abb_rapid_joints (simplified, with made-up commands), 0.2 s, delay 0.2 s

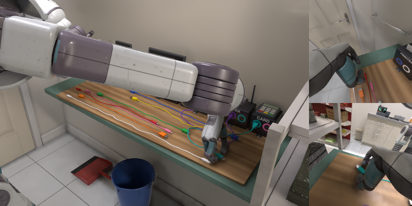R joints 77 52 -97 75 -94 104 35, 555 -509 15, -3 -33 -94, -100 5 1, 21, tips 24 29 134, 25 87 135, 9 54 92. L joints 109 50 -128 122 -123 96 -2, 558 330 149, 28 4 -96, 9 -100 -2, 11, tips 24 -36 133, 26 -81 135, 8 -54 93. Torso joints 557. Base. Camera -223 -839 730, 66 55 -51, 64 -77 0
T_ROB_R: MoveAbsJ [77.3,51.5,-97.5,75.4,-94.0,104.2,35.5], v10, fine, tool0;
T_ROB_R: g_MoveTo 21.2;
T_ROB_R: Set_thumb [24.3,29.1,133.6];
T_ROB_R: Set_index [25.0,87.4,135.3];
T_ROB_R: Set_middle [8.9,54.1,92.3];
T_ROB_L: MoveAbsJ [108.6,49.6,-128.5,121.7,-122.6,96.2,-1.8], v10, fine, tool0;
T_ROB_L: g_MoveTo 11.3;
T_ROB_L: Set_thumb [24.1,-35.9,133.3];
T_ROB_L: Set_index [26.4,-80.6,135.2];
T_ROB_L: Set_middle [8.4,-54.5,92.7];
Set_torso [557.4];
Set_base [0.0,0.0,0.0];

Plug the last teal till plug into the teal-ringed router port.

T_ROB_R: MoveAbsJ [76.6,50.9,-96.2,72.7,-91.1,104.4,38.6], v60, fine, tool0;
T_ROB_R: g_MoveTo 18.0;
T_ROB_R: Set_thumb [24.4,32.6,133.6];
T_ROB_R: Set_index [25.5,83.9,135.3];
T_ROB_R: Set_middle [8.9,54.7,91.6];
T_ROB_L: MoveAbsJ [108.6,49.6,-128.5,121.6,-122.5,96.2,-1.8], v10, fine, tool0;
T_ROB_L: g_MoveTo 11.0;
T_ROB_L: Set_thumb [24.3,-36.4,132.5];
T_ROB_L: Set_index [26.4,-80.7,135.3];
T_ROB_L: Set_middle [8.4,-54.5,92.8];
